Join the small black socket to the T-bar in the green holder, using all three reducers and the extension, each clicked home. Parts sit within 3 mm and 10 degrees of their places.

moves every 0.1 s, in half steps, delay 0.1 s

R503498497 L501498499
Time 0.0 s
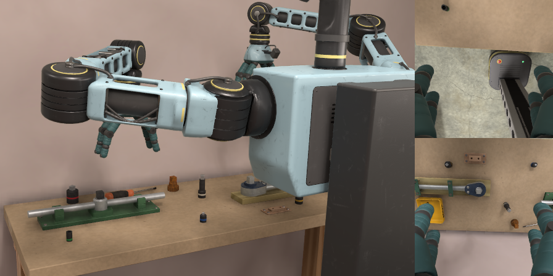C513 R540552634500600500415500448112t519434631i519566631m481566631r481434631e609509602 L457578547500600500585500552112t519566631i519434631m481434631r481566631e444535472

B502500496
B508500485
L503500500 B516500471
R502504507 B524500457
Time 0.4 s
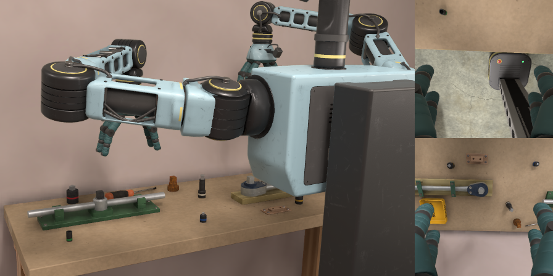C513 R543551636500600500413500450112t519434631i519566631m481566631r481434631e610509602 L457578551500600501587500550112t519566631i519434631m481434631r481566631e442535476

B530499446
L503500506 B535498437
B538498431
B539498428
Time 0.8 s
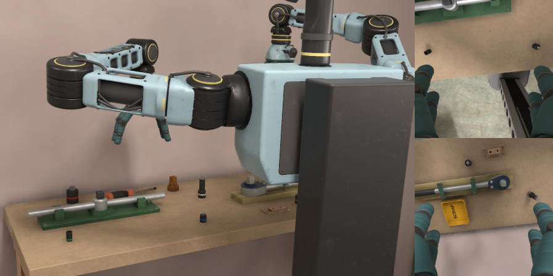C513 R561552653500600500406500466112t519434631i519566631m481566631r481434631e620509606 L462578583500600500594500534112t519566631i519434631m481434631r481566631e435535507

B539498428
B537498432
B534499439
B528499448
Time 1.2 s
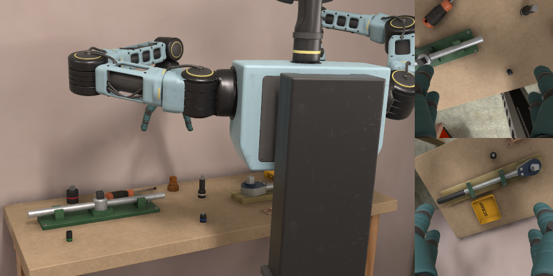C513 R588552666500600500401500487112t519434631i519566631m481566631r481434631e636509608 L476578620500600500599500513112t519566631i519434631m481434631r481566631e433535551

B522499460
B514500473
B507500488
hold
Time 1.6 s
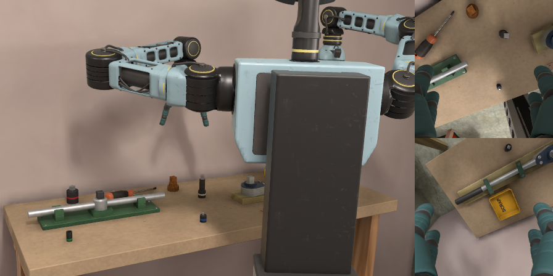C513 R602552671500600500400500498112t519434631i519566631m481566631r481434631e645509607 L486578637500600500600500502112t519566631i519434631m481434631r481566631e437535577

hold
hold
hold
hold
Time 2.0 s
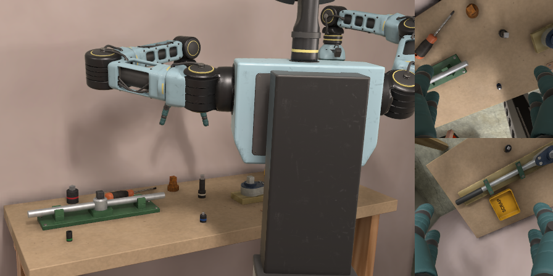C513 R602552670500600500400500498112t519434631i519566631m481566631r481434631e645509607 L486578636500600500600500502112t519566631i519434631m481434631r481566631e437535578

hold
hold
hold
L481504494500514500500t500490500i500510500m500510500r500490500
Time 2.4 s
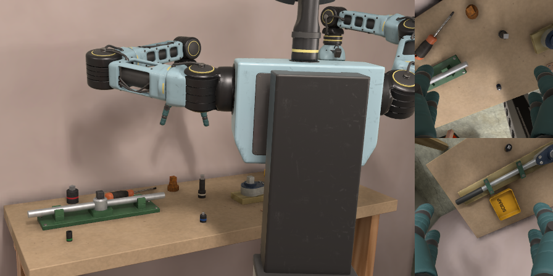C513 R602552670500600500400500498112t519434631i519566631m481566631r481434631e645509608 L486578636500600500600500502112t519566631i519434631m481434631r481566631e437535578

L459512492500530500500t500488500i500512500m500512500r500488500
L424524488500554500500t500489500i500511500m500511500r500488500
L396534483500574500500t500489500i500511500m500511500r500489500
L369542480501592501500t500489500i500511500m500511500r500489500
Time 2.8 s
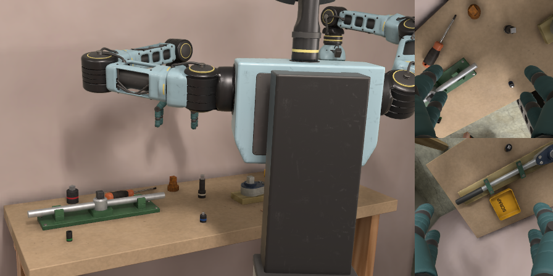C513 R602552671500600500400500498112t519434631i519566631m481566631r481434631e645509608 L478581635500600500598500482092t519554631i519445631m481445631r481554631e435536574

L353548476501604501500t500489500i500511500m500511500r500489500
L343550475500610503500t500489500i500511500m500511500r500489500
L340552475500614503500t500490500i500511500m500511500r500489500
L340552475500614503500t500496500i500509500m500509500r500496500
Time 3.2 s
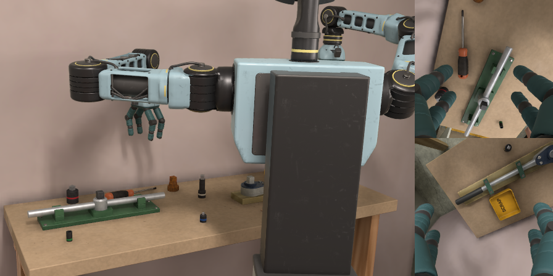C513 R602552670500600500400500498112t519434631i519566631m481566631r481434631e645509608 L453589632501600500571500429066t519540631i519458631m481458631r481542631e431540560

L340552475500614503500t500496500i500504500m500504500r500496500
L340550475500616503500t500497499i500503499m500503499r500496499
L343550475500616503500t500488498i500516497m500516497r500482497
L353552476501614501500t500497499i500505499m500505499r500495499
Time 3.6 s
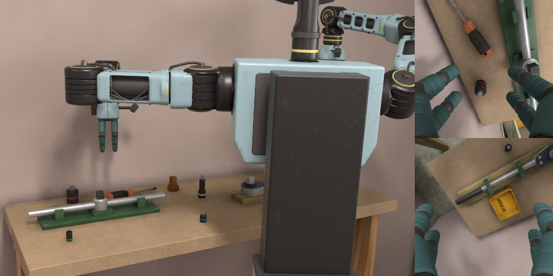C513 R602552670500600500400500498112t519434631i519566631m481566631r481434631e645509608 L426598628501600500511500401053t519534631i519465631m481465631r481536631e431542552

L367556479501606501500t500502500i500499500m500499500r500501500
L399566483502578504500i500493501m500493501
L432576489502546504500
L464572494
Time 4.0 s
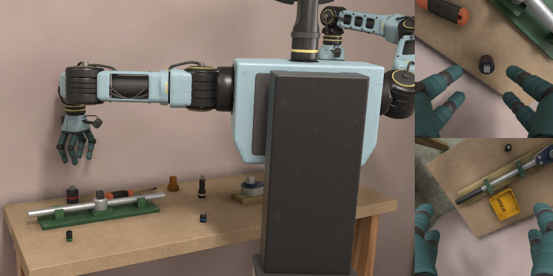C513 R602552670500600500400500498112t519434631i519566631m481566631r481434631e645509608 L404609625501600500457500410050t519534631i519467631m481467631r481533631e431542553

L486560498
R503500497 L499536499
hold
L504504498
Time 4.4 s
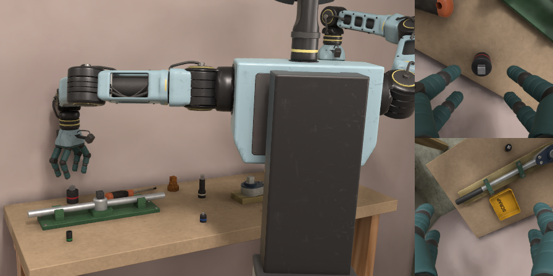C513 R602552670500600500400500498112t519434631i519566631m481566631r481434631e645509608 L401618624500600500452500412052t519534631i519466631m481466631r481534631e431543556

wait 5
L504496498
hold
hold
L503496497
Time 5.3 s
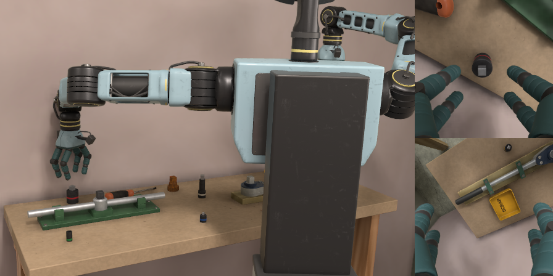C513 R602552670500600500400500498112t519434631i519566631m481566631r481434631e645509608 L401618624500600500452500412052t519534631i519466631m481466631r481534631e431543556

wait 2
L503514500t500495500i500505500m500505500r500495500
L501530501
L500544503i500505500m500505500
L500550503t500496500i500505500m500505500r500495500
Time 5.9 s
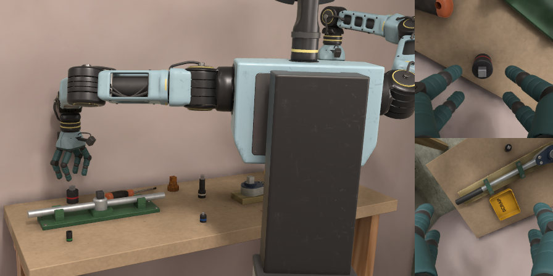C513 R602552670500600500400500498112t519434631i519566631m481566631r481434631e645509608 L401620625500600500452500412046t519531631i519468631m481468631r481531631e431544557

L501552501t500496500i500505500m500505500r500495500
L501550499t500496500i500505500m500505500
L503544497t500496500i500505500m500505500r500496500
L503536497t500496500i500505500m500505500r500496500
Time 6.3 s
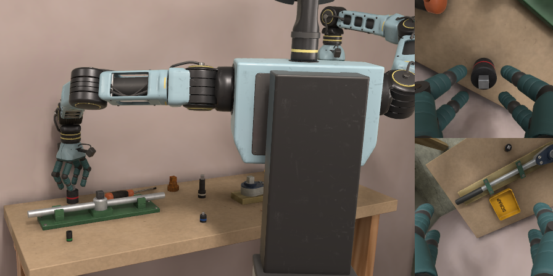C513 R602552670500600500400500498112t519434631i519566631m481566631r481434631e645509608 L401629625500600500452500412037t519526631i519473631m481473631r481526631e432545560

L503522497t500496500i500505500m500505500r500496500
Lt500496500i500505500m500505500r500496500
Lt500496500i500505500m500505500r500496500
Lt500496500i500505500m500505500r500496500
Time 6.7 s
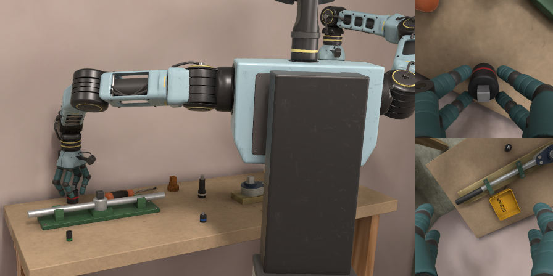C513 R602552670500600500400500498112t519434631i519566631m481566631r481434631e645509608 L401634625500600500452500412026t519522631i519479631m481479631r481522631e432547562

Lt500496500i500505500m500505500r500496500
Lt500496500i500505500m500505500r500496500
Lt500496500i500505500m500505500r500496500
Lt500501500i500501499m500502499r500499500
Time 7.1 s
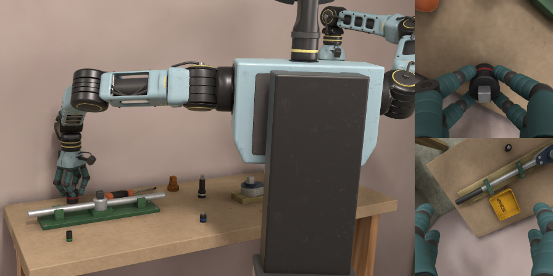C513 R602552670500600500400500498112t519434631i519566631m481566631r481434631e645509608 L401634625500600500452500412016t519517631i519484631m481484631r481518631e432547562

Lt500488495i500519491m500519491r500481492
Lt500477488i500535478m500535478r500465479
L501498499t500469481i500543466m500544466r500456467
Li500541467m500541467
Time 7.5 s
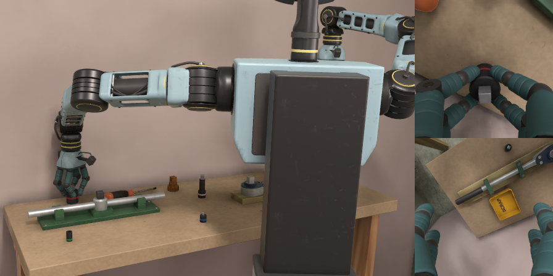C513 R602552670500600500400500498112t519434631i519566631m481566631r481434631e645509608 L401635625500600500452500412009t519514629i519488630m481488630r481515630e432547562

Lt499473483
Lt499474484m500540467
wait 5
L503494497
hold
hold
hold
L503480497
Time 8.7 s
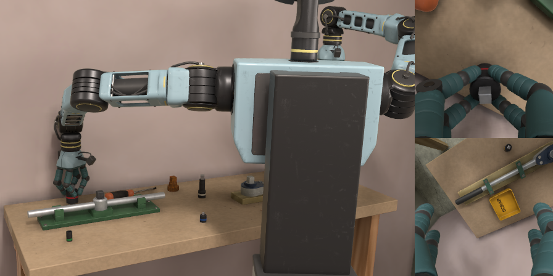C513 R602552670500600500400500498112t519434631i519566631m481566631r481434631e645509608 L401635625500600500452500412007t520512628i519489629m481489630r481514630e432547562

L503458497
L507428495500502500500
L514402488500506500500
L527382473500516500500
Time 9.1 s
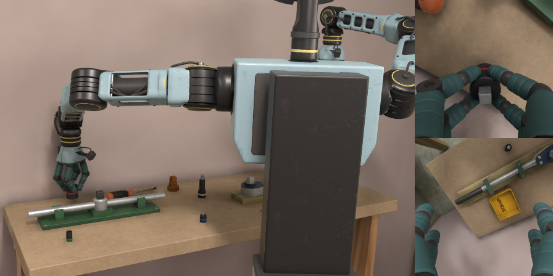C513 R602552671500600500400500498112t519434631i519566631m481566631r481434631e645509608 L401629625500600500452500412007t520512628i519489629m481489630r481514630e431545560

L546376456500528500500
L569398433501544501500
L588430413501558501500e509488386
L601458402501566501500e521494383
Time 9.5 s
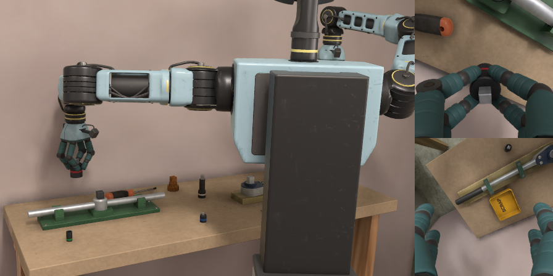C513 R602552670500600500400500498112t519434631i519566631m481566631r481434631e645509608 L408610619499600501440500420007t520512628i519489629m481489630r481514630e431541546

L604478402501566499500
L590498417501556499500
L568514438500542497500
L541526461499526499500
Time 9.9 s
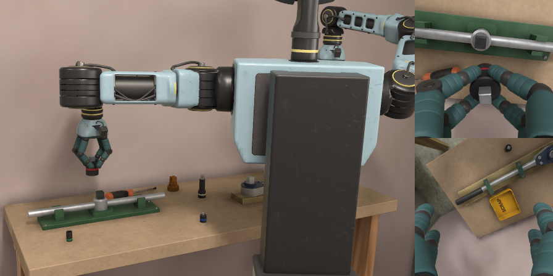C513 R602552670500600500400500498112t519434631i519566631m481566631r481434631e645509608 L424605604499600503415500447007t520512628i519489629m481489630r481514630e435540527

L520530481
L508522491
hold
hold
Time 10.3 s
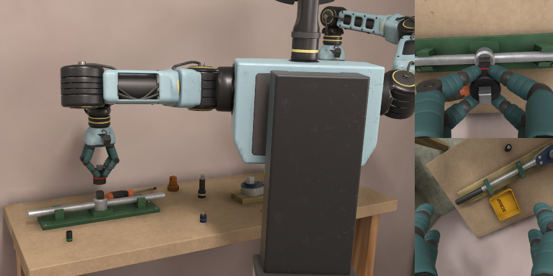C513 R602552671500600500400500498112t519434631i519566631m481566631r481434631e644509608 L428610599499600503410500457007t520512628i519489629m481489630r481514630e437539523

hold
hold
hold
hold
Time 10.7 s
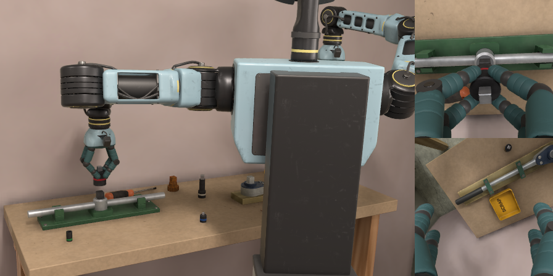C513 R602552670500600500400500498112t519434631i519566631m481566631r481434631e645509608 L429611599500600502410501457007t520512628i519489629m481489630r481514630e437539523

L501498499
L501500499
hold
hold
hold
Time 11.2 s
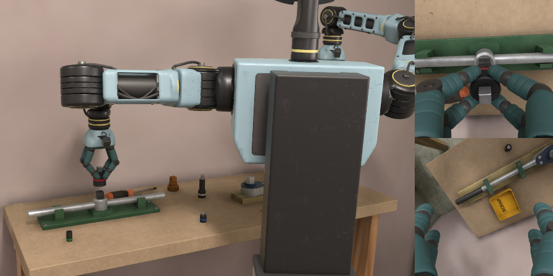C513 R602552670500600500400500498112t519434631i519566631m481566631r481434631e645509608 L428611599500600502410501457007t520512628i519489629m481489630r481514630e437539523

L503508497501502499500
L504518496501504499500
L504520496
L504516496
L503512497
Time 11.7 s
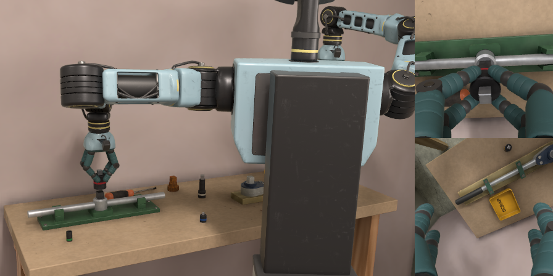C513 R602552670500600500400500498112t519434631i519566631m481566631r481434631e645509608 L429614599500600503409501458007t520512628i519489629m481489630r481514630e437539523

L503508497
L503508497
L503508497
hold
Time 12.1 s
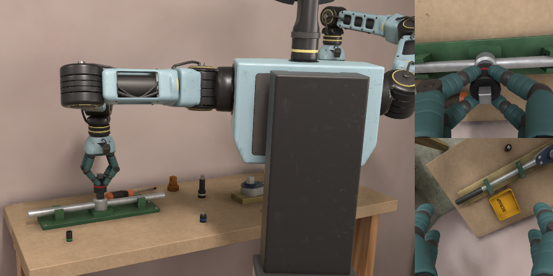C513 R602552670500600500400500498112t519434631i519566631m481566631r481434631e645509608 L429616599500600503409502458007t520512628i519489629m481489630r481514630e436539524

hold
hold
hold
L503504497
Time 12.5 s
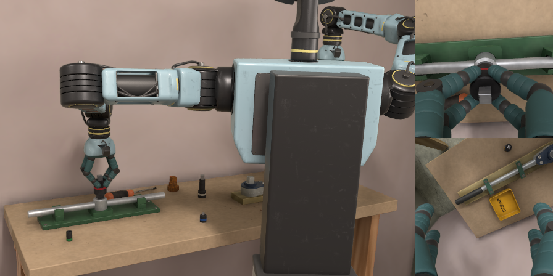C513 R602552671500600500400500498112t519434631i519566631m481566631r481434631e645509608 L429617599500600503409502458007t520512628i519489629m481489630r481514630e436539524

L503510497
L501516499
L501518499
L501520499e496508507
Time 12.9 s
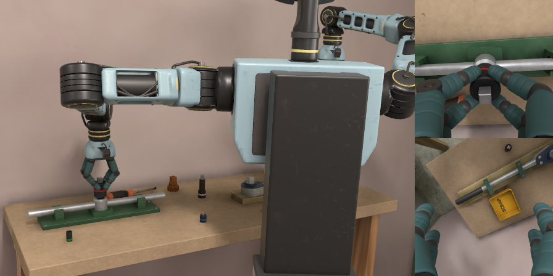C513 R602552670500600500400500498112t519434631i519566631m481566631r481434631e645509608 L429619599500600503409501458007t520512628i519489629m481489630r481514630e436539525

L500518497
L499520499
L496526499
L496524499
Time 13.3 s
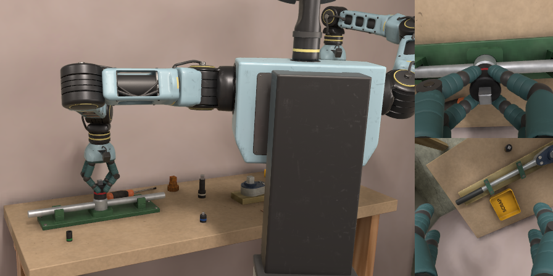C513 R602552670500600500400500498112t519434631i519566631m481566631r481434631e645509608 L429621599500600503409501458006t520512628i519490629m481489629r481514630e436540526

hold
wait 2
L499514499
L499506499
L501498499500500500500
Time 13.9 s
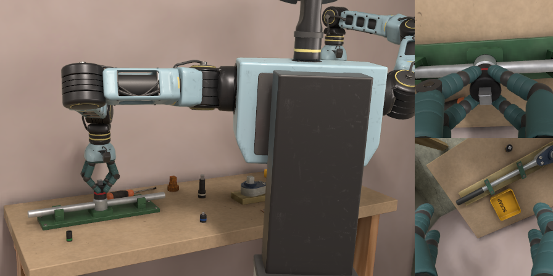C513 R603552670500600500400500498112t519434631i519566631m481566631r481434631e644509608 L429621599500600503409501458006t520512628i519490629m481490629r481514630e436540526

L503494497
L503492497
hold
hold
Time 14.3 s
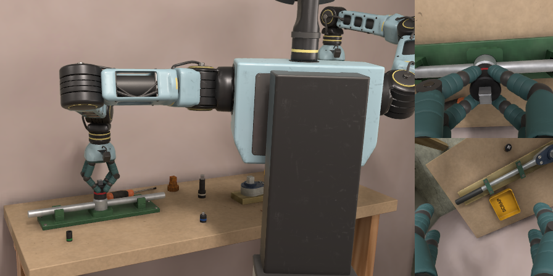C513 R601552671500600500400500498112t519434631i519566631m481566631r481434631e644509608 L429621599500600503409501458006t520512628i519490629m481489629r481514630e436540525

hold
L504496498t499478488i500536474m500536473r500463474
Lt499493497i500517491m500517490r500481490
Lt499512502i500490501m500491500r500506500
Lt499518503i500480502m500480502r500516502
Lt499519502i500478501m500478501r500517501
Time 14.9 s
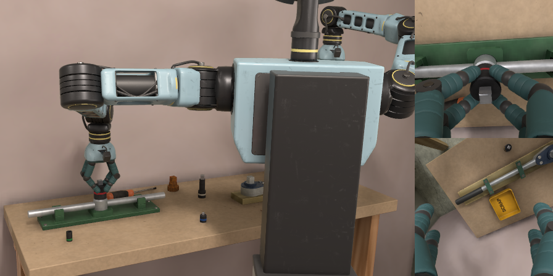C513 R602552670500600500400500498112t519434631i519566631m481566631r481434631e645509608 L429621599500600503409501458011t520515629i519488629m481488629r481516630e436539525

L503496497t499512501i500482501m500483501r500516501
L500480497t499503500i500493500m500493500r500506500
L503458500i500499500m500499500r500501500
L509430511i500502500m500501500
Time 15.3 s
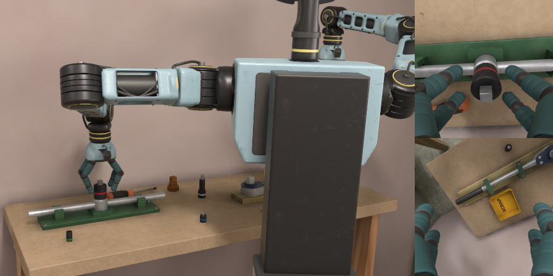C513 R602552670500600500400500498112t519434631i519566631m481566631r481434631e645509608 L429620599500600503409501458049t519532631i519467631m481468631r481533631e436539525

L522416529e495506514
L545432563r500499500e481514550
L569460596
L591482617497500500500
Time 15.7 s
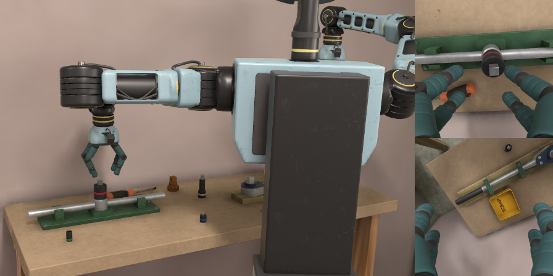C513 R602552670500600500400500498112t519434631i519566631m481566631r481434631e645509608 L432608603500600503409501458046t518531631i519469631m481468631r481532631e435540526

L603492622
L615496614
L623496605
L633496595501500499500
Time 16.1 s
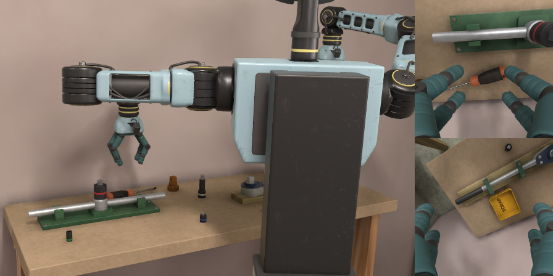C513 R602552671500600500400500498112t519434631i519566631m481566631r481434631e645509608 L448606624499600501409500458046t518531631i519469631m481469631r481531631e431542549

L639498585
L645498576
L647500567
L647504559499500499500e558504624
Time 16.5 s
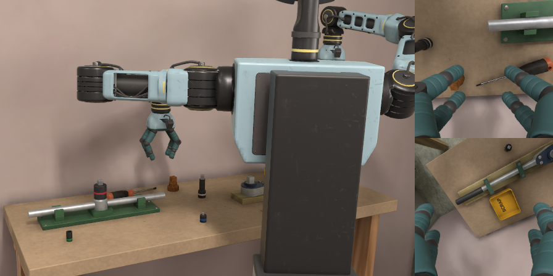C513 R602552670500600500400500498112t519434631i519566631m481566631r481434631e645509608 L470606640499600501409500458046t518531631i519469631m481469631r481531631e434544572

L641512548
L613534534
L577556519
L539562508
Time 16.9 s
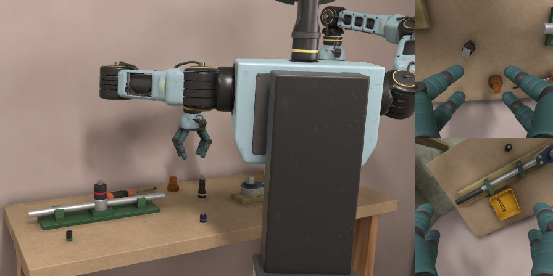C513 R602552671500600500400500498112t519434631i519566631m481566631r481434631e645509608 L494608649500600500409499458046t518531631i519469631m481469631r481531631e444545591

L514556502
L503536497
L500518497
hold
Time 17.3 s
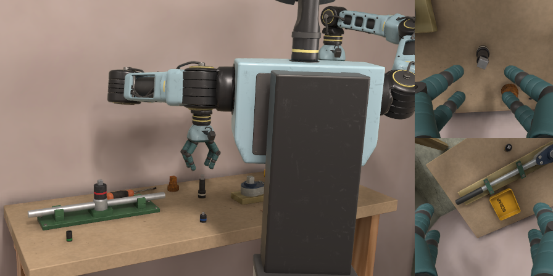C513 R602552670500600500400500498112t519434631i519566631m481566631r481434631e645509608 L499617650500600500409500458046t518531631i519469631m481469631r481531631e447549595

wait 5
L500498497
hold
hold
L501514499t500495500i500505500m500505500r500495500
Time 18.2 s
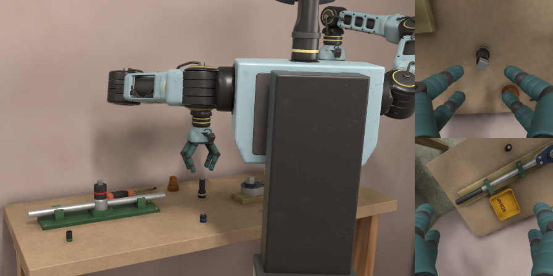C513 R602552670500600500400500498112t519434631i519566631m481566631r481434631e645509608 L499618650500600500409500458046t518531631i519469631m481469631r481531631e447549595

L501532499
L503548500t500495500r500495500
L503552500t500495500i500505500m500505500r500495500
L501552499r500495500
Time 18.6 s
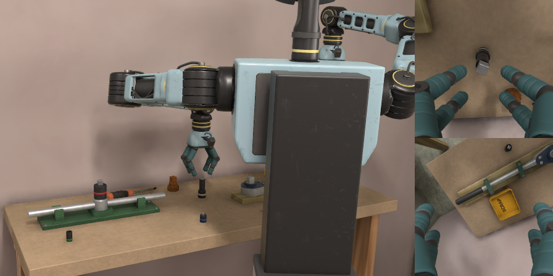C513 R602552670500600500400500498112t519434631i519566631m481566631r481434631e645509608 L499622651500600500409500458037t518527631i519473631m481472631r481527631e448551595

L501550499t500497499i500506499m500506499r500494498
L500546497t500488497i500518495m500518495r500481494
L501538499t500497499i500505499m500505499r500494499
L500524497t500502501i500497501m500497501r500504501
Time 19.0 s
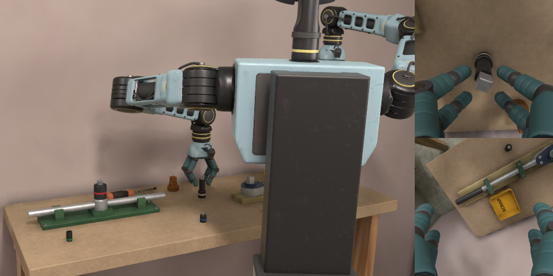C513 R602552670500600500400500498112t519434631i519566631m481566631r481434631e645509608 L499631651500600500409500458024t518520630i519481630m481480630r481519630e449554596

Lt500506502i500491503r500509503
Lr500507502
Li500497501
hold
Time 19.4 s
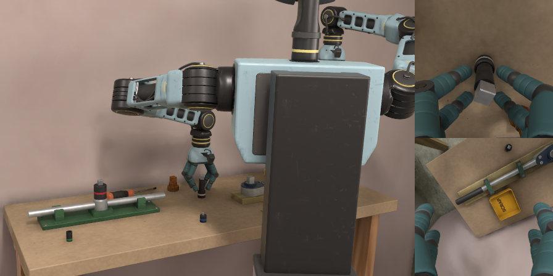C513 R602552670500600500400500498112t519434631i519566631m481566631r481434631e645509608 L499635651500600500409500458028t518522631i519478631m481478631r481521631e450555596

hold
Lt500495500i500506500m500504500r500495500
L499500499500502500500
Lt500495500i500506500m500504500r500495500
Lt500495500i500506500m500504500r500495500
